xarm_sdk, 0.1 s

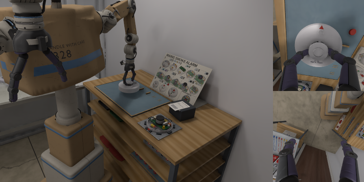R 290 -288 464, 0 0 -100, 0 100 0, 126, tips 0 -74 146, 0 74 147. L 10 533 105, 0 0 -100, 9 100 0, 49, tips 0 33 146, 0 -33 146. Base. Camera 761 -565 707, -47 76 -45, 83 55 5
right.set_servo_cartesian([290.2, -287.7, 463.8, 180.0, -0.1, 179.9])
right.set_gripper_position(850)
right.move_thumb(0.0, -74.4, 146.1)
right.move_index(0.0, 73.7, 146.7)
left.set_servo_cartesian([10.4, 532.5, 104.8, -179.9, 0.1, 174.9])
left.set_gripper_position(329)
left.move_thumb(0.0, 32.6, 145.6)
left.move_index(0.0, -32.9, 146.1)
base.move(0.0, 0.0, 0.0)

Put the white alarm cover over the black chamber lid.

right.set_servo_cartesian([291.1, -287.3, 463.8, 179.9, -0.1, 179.9])
right.move_index(0.0, 73.6, 146.8)
left.set_servo_cartesian([68.8, 516.4, 113.2, -179.8, -0.1, 186.6])
left.set_gripper_position(229)
left.move_thumb(0.0, 1.9, 134.7)
left.move_index(0.0, 12.0, 127.1)
